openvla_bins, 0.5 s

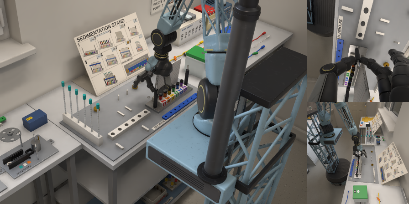R 14 -58 1814, -10 77 63, -85 -39 34, 11, tips 0 -18 175, 30 96 176, 0 16 178, -30 95 176. Camera 1952, 6 -79 -60

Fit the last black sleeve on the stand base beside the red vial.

128 128 128 128 126 126 23 128 119 131 128 128 129 128 142 134 128 128 128
